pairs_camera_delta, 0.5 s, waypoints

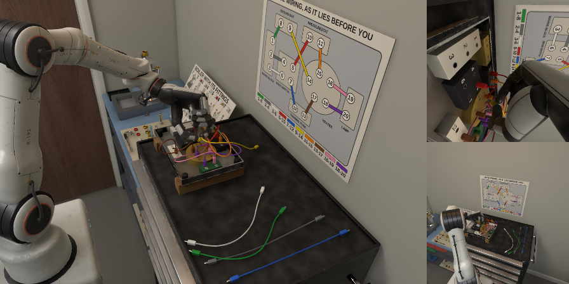R -39 -8 1062, 33 91 -25, 91 -24 33, 0, tips 25 52 155, 26 78 157, 9 62 95, -14 59 85, -31 57 77. Base. Camera 740, 0 -80 -60

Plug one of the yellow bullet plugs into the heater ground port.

position x=+1 y=+16 z=+5 rotation rx=-3.8 ry=+0.9 rz=-1.3 thumb thumb_x=+1 thumb_y=+7 thumb_z=-3 index index_x=+1 index_y=-6 index_z=-3 middle middle_x=+0 middle_y=+1 middle_z=-4 ring ring_x=+0 ring_y=+1 ring_z=-4 little little_x=+0 little_y=+1 little_z=-3 | base forward=+0 left=+0 turn_left=+0.0
